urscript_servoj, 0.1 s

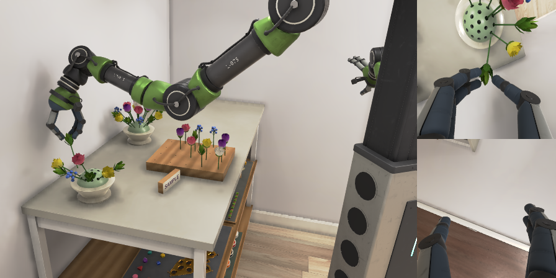R joints 17 -6 138 -12 -92 -20, 537 -379 1163, 94 -25 -22, 29 31 90, 126, tips 0 -75 146, 12 74 147, -12 74 147. L joints 49 41 67 -36 -86 -117, 462 763 1040, 5 5 -100, -44 90 2, 18, tips 0 18 145, 12 -17 146, -12 -16 146. Torso joints 708. Base. Camera -649 676 1471, 87 -30 -39, -31 -95 3
servoj([0.3011, -0.1067, 2.4153, -0.2168, -1.6090, -0.3404]) # right
rq_move(0) # right
set_thumb([0.000, -0.075, 0.146]) # right
set_index([0.012, 0.074, 0.147]) # right
set_middle([-0.012, 0.074, 0.147]) # right
servoj([0.8617, 0.7208, 1.1627, -0.6284, -1.5061, -2.0357]) # left
rq_move(219) # left
set_thumb([0.000, 0.018, 0.145]) # left
set_index([0.012, -0.017, 0.146]) # left
set_middle([-0.012, -0.016, 0.146]) # left
set_torso([0.708])
set_base([0.000, 0.000, 0.0000])

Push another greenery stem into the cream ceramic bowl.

servoj([0.3020, -0.1062, 2.4145, -0.2167, -1.6090, -0.3403]) # right
servoj([0.9000, 0.8328, 0.9413, -0.6158, -1.4431, -2.0364]) # left
rq_move(249) # left
set_thumb([0.000, 0.014, 0.143]) # left
set_index([0.012, -0.012, 0.145]) # left
set_middle([-0.012, -0.014, 0.145]) # left
set_base([0.000, 0.000, 0.0001])
